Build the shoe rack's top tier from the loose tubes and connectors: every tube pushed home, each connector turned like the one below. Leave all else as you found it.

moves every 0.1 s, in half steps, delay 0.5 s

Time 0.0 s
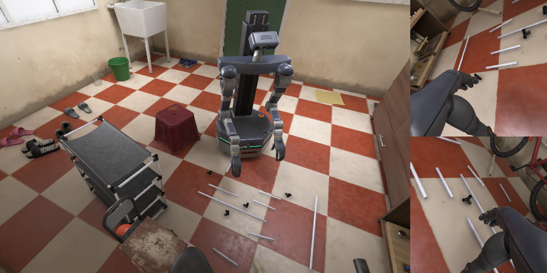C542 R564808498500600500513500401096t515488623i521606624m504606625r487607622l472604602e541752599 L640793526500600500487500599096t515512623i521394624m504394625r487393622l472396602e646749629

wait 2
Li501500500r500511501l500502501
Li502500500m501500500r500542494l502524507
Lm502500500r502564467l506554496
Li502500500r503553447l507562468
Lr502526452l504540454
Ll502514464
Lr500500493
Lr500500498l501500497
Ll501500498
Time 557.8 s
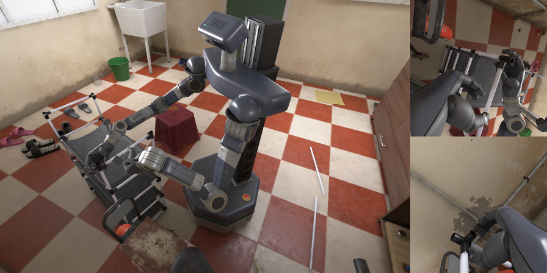C542 R391671386541513410409511461033t515522624i524571625m506570626r490540566l479539560e435671508 L424657394451515586533412535032t515477624i524430626m506430626r490460566l479461559e513682361

R516500528498492501500 L514490507476520519500
R521500528498492501500 L515492509476520519500
R523502529496492502500 L515492509476520519500
R523502529496490502500 L515492509476520519500
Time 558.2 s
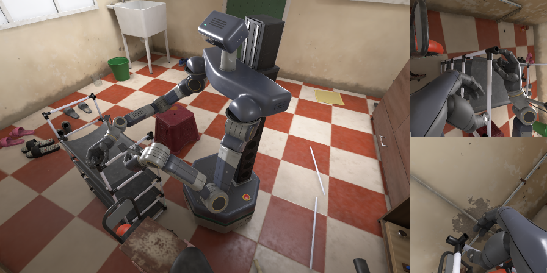C542 R389671392541513410409511460033t516522624i524571625m506570626r490540566l479539560e437672512 L427655396460523589550424542032t515477624i524430626m506430626r490460566l479461559e514681360

R523502527497490499500 L514492507474520520500e506494489
R523500527497492499500 L514492507474520520500e507492486
R524502527498492501500 L514494507476520519500
R523502529496490502500 L514496507475520517500
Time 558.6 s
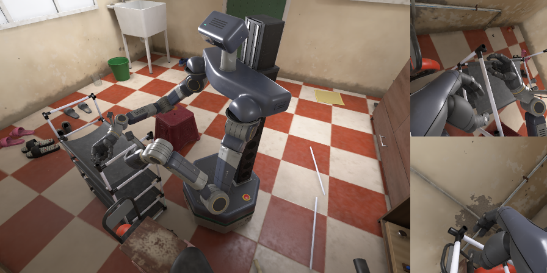C542 R393671399546512412411510455032t515523624i524571625m506570626r490540566l479539560e441675515 L431654398471537588569444546032t515477624i524430626m506430626r490460566l479461559e514680358

R522502530496490502500 L514496507473520518500
R523500527498492501500e514504513 L512496508473520518500
R523500527498492501500e513504516 L510496509476520519500
R523502527498490501500e515506511 L509496511476522519500
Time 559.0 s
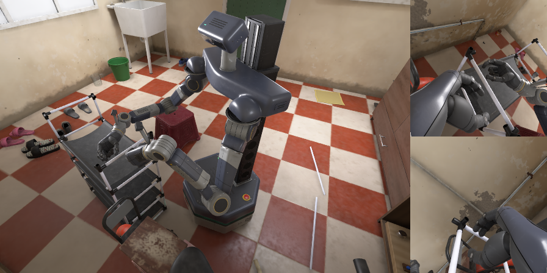C542 R398671405552510415414509449032t515523624i524571625m506570626r490540566l479539560e446678518 L434653399478551583582464544032t515477624i524430626m506430626r490460566l479461559e515679356

R523502527497490499500e517508508 L506496513478524520500
R523500527496492500500e517506510 L502498514480526519500
R523502529496492502500e517506510 L498500516480526519500
R523502529498490501500 L496498517480524519500
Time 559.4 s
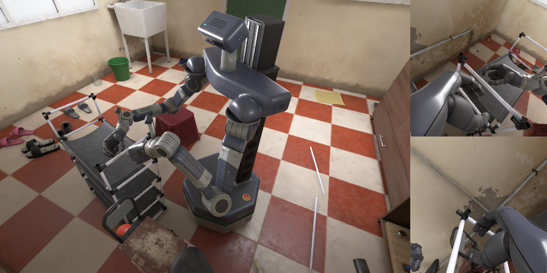C542 R403672412557509418418507444032t515523624i524571625m506570626r490540566l479539560e450680521 L436653400482564575592484536032t515477624i524430626m506430626r490460566l479461559e516678355

R523502527498490501500 L496498517481524521500
R523500527498492501500 L498500516481524521500
R523500527496492502500 L498500516481524521500
R524502527496490502500 L496498517481524521500
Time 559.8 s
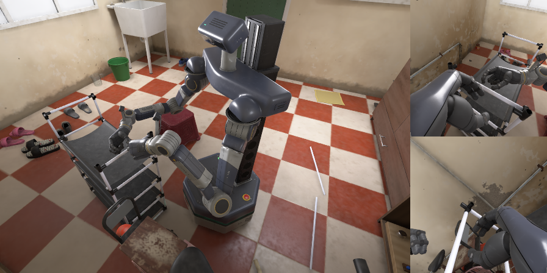C542 R407672417561507421421506439032t515523624i524571625m506570626r490540566l479539560e454682524 L437653403485573567598501521032t515477624i524430626m506430626r490460566l479461559e516677354

R523502527498490501500 L496498515479522522500
R523502529498492501500 L496498515479522522500
R523502529497492499500 L496498515480522524500
R523500527497490499500 L495498513482522523500
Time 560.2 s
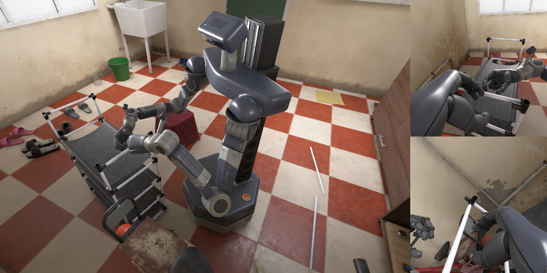C542 R412673424567506426426504433032t515523624i524571625m506570626r490540566l479539560e458684526 L436653406484581557598520499032t515477624i524430626m506430626r490460566l479461559e515677354

R523500527496490502500e508498509 L495500513482522523500
R523502527496492502500 L495498513480522524500
R523502527498492501500 L496498515481520526500e498494494
R523500527498490501500 L493498514481520526500e498496494
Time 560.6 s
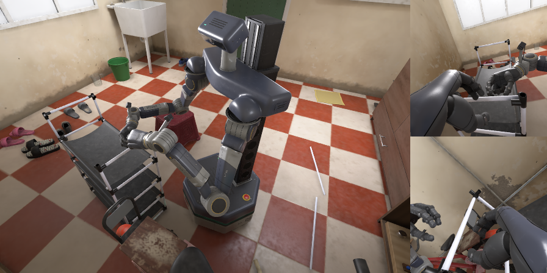C542 R417673431571505430430502429032t515523624i524571625m506570626r490540566l479539560e463685527 L434653409480586546592533478032t515477624i524430626m506430626r490460566l479461559e514676353

R518500521498492501500 L495498509484516520500
R508500509
hold
L503500501500500500500
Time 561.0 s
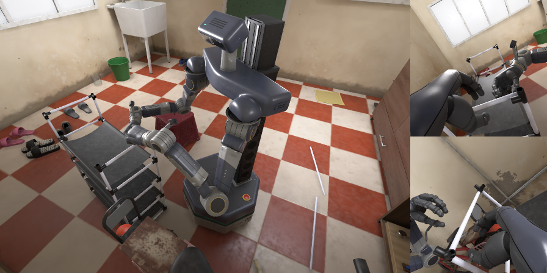C542 R421674436575504434434501425032t515523624i524571625m506570626r490540566l479539560e466686529 L432653411473588538581543460032t515477624i524430626m506430626r490460566l479461559e513676354

hold
hold
hold
R502500499 L502498499
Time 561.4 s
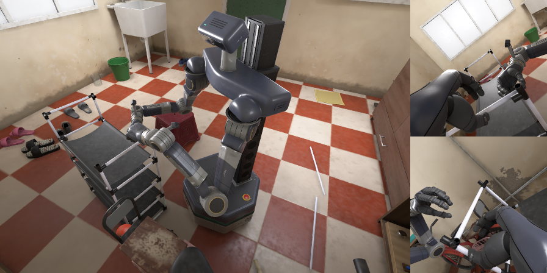C542 R425674441578503438438500422032t515523624i524571625m506570626r490540566l479539560e468686530 L431653413464588532570548446032t515477624i524430626m506430626r490460566l479461559e513675353

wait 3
R534500488 L487528521497496503500
R563500473498500501500 L474554541493492505500
R553498475 L479550537495492504500
R530498483 L487532521
R519500488e512504497 L489524511
R517500488e510502498 L492520508
R510500493e506502498 L498510505
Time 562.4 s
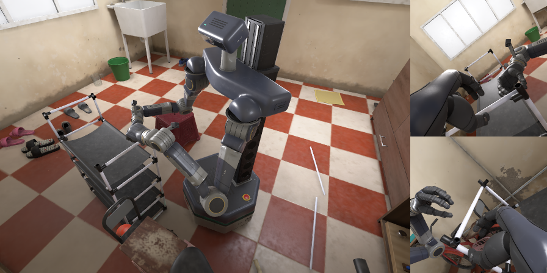C542 R425674440578503438438500422032t515523624i524571625m506570626r490540566l479539560e470687529 L430654413464588532570548447032t515477624i524430626m506430626r490460566l479461559e513676354

Re502500499 L501502502
hold
R502498499
Rt500504500i499496500m500495500 Lt500496500i500505500m500505499
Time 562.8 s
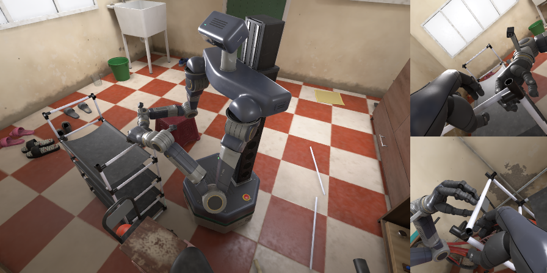C542 R436674435578503438438499422032t515523624i524571625m506570626r490540566l479539560e477691526 L425664420461588528571548448032t515477624i524430626m506430626r490460566l479461559e514681359

Ri499495500m500494500 Lt500495500m500506499
Rt500504500m500494500 Li500506500
Rt500504500i500495500m500494499 Lt500496500i500506500m500505500
Rt500504500i500495500m500494500 Lt500496500i500506500m500504500
Rt500504500i500495500m500495500 Lt500496500i500506500m500504500
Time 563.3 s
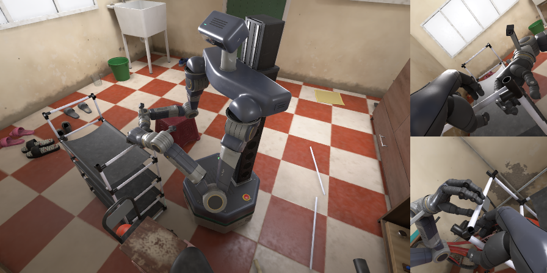C542 R437674434578503438438499422032t515523624i524571625m506570626r490540566l479539560e478691525 L425666421461588528571548448032t515477624i524430626m506430626r490460566l479461559e514681360

Rt500504500i500495500m500495500 Lt500496500i500506500m500505500
Rt500504500i500495500 Lt500496500m500504500
Rt500504500i500495500 Lt500496500m500504500
Rt500506498i500497499m500496498 Lt501493498i499505498m500502499
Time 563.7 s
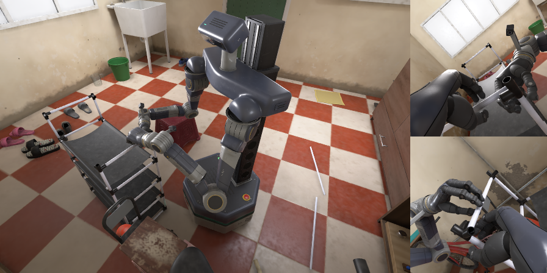C542 R437674434578503438438499422020t515528624i523565625m506562625r490540566l479539560e478691525 L425666421461588528571548448019t515471624i524438626m506437625r490460566l479461559e514681360

Rt502519493i498492497m499490495r500500498l500500498 Lt502480493i498511496m500508496r500500497l500499498
Rt504530486i497487493m499484491r500500497 Lt504470486i497516493m499513493l501500497
Rt503527488i498488495m499486493l501500497 Lt503474488m499511494r500500497
Rt503527489i498488495m499485493r500500497l501500497 Lt503475490m499511495r500500497l501500497
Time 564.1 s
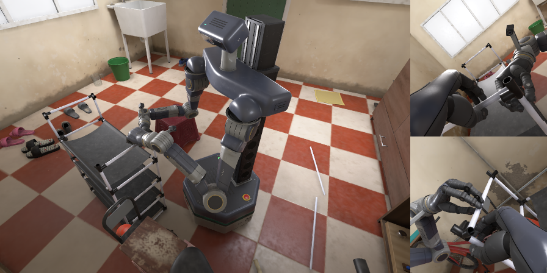C542 R437674434578503438438499422011t515532625i524558626m506558626r490540566l479539560e478691525 L425666421461588528571548448011t515468625i524443626m506442625r490460566l479461559e514681360

Rr500500497 Lr500500497
Rt503526489l500500498 Lt502476491i496515494l500500498
Rt503525490i499489496m498487493r500500497l500500498 Lt502478492i496514495m500509496r500500497l500500498
Rt502523491i499490496m498488494l500500498 Lt502479492i496513495m500508496l500500498
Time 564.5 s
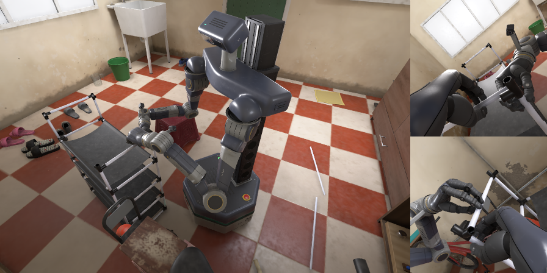C542 R437674434578503438438499422007t515535624i523556624m507556625r490540564l479539558e478691525 L425666421461588528571548448007t515465624i525444626m506443624r490460564l479461557e514681360

Rt502521492i499491497r500501497l500501498 Lt502481493i496512495r500499497l500499498
Rt502520493i498492497m500489495l500501498 Lt502483494i497511496m499507497
Rt502519493r500501498l500501498 Lt502484495m499506497l500499499
Ri499493497m499490495r500501498 Lr500499499l500499499
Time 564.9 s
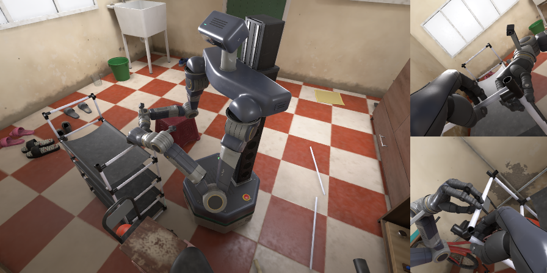C542 R437674434578503438438499422007t515535624i523556625m507556625r490540561l479539555e478691525 L425666421461588528571548449007t515465624i525444626m506444625r490460561l479461555e514681360

Rt502518493l500501499 Lt502485495i498511496
Rt502518494r499501499l500501499 Li498510496m499505498l500499499
Rr499501499 Lr499499499l500499499
Rt502521492i498492497m500489494r499502499
Lr500499499
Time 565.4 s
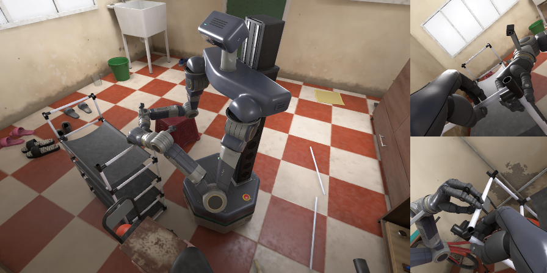C542 R437674434578503438438499422007t515534624i523556625m507556625r490541558l478541552e478691525 L425666421461588528571548448007t515466624i524444626m506443625r490460558l479460552e514681360

Rr500501500 Lt502484495i497511496m500506497r500498499
R501500502t502522492i499491497
R503500503 L499500498
R505500507 L498500494
R508500508 L496498491
R508500508 L494498492
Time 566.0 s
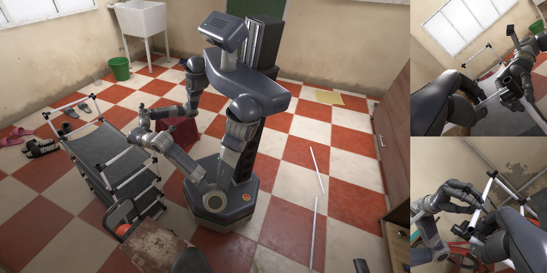C542 R437674434578503438438499422007t515534624i523556625m505556625r490543556l478542551e478691525 L425666421461588528571548448007t515466624i525444626m506443625r490458556l478458551e514681360

R508500508500500500500t502519493i498492497 L494498492
R508500508 L497498493
R507500506500500500500 L498500494
L498500494
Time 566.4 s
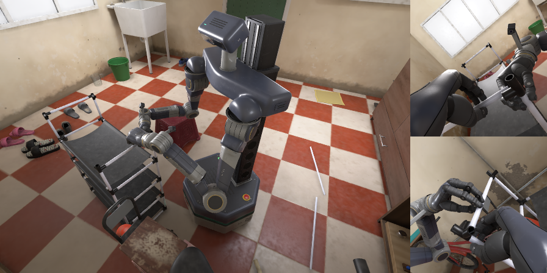C542 R437674435578503438438499422007t515535624i524557625m506557625r490543556l478542551e479691525 L424666420461588528571548448007t515466624i524444626m506443625r490457556l478458551e514681360

Lt500485495m500505498
L498500494498498501500
hold
Rt502517493i498490496m499486493
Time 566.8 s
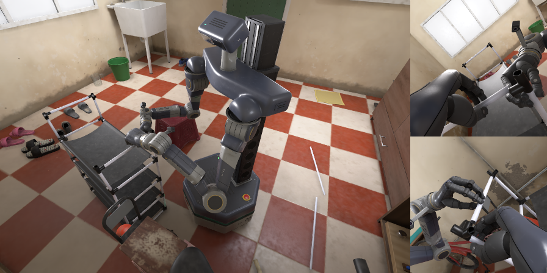C542 R438674436578503437437499422007t515536624i524557625m506558626r490543556l478542551e481692525 L423665419461588528571548448007t516466624i524444626m506444625r490457556l478458551e514681359

hold
hold
R506500504t502519493i497489496m500485493 L498500494
Rt503520492i497488495m500484492 L497500493
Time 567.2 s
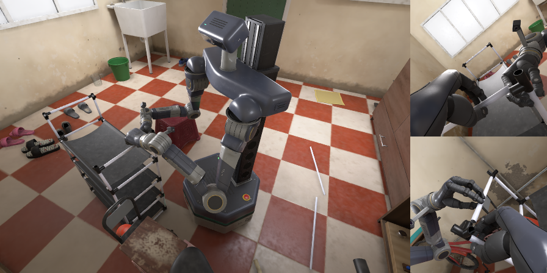C542 R438674436578502437437499422007t515536624i524558625m506558626r490543556l478542551e482692525 L423665419461588528571548448007t516466624i524444626m506443625r490457556l478458551e514681359

R507500506t503521492 L496500491
Rt503520492 L497498488500500500500
L499498487500502500500
R508500503 L502500484500504500500
L504500483498504501500
L504498485498504501500t498485495m499504498
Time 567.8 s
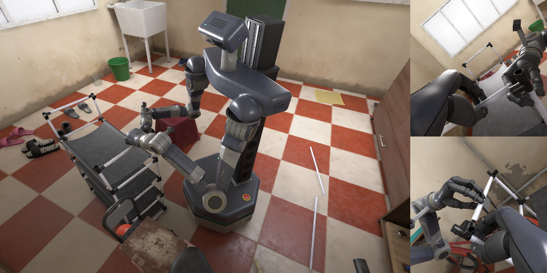C542 R438674437578502437437499422007t515536623i523558625m506558626r490543556l478542551e482692525 L423665419461588528571548448007t516466624i524444626m507443625r490457556l478458551e514681359

hold
hold
hold
L498500490t497484494m500505498
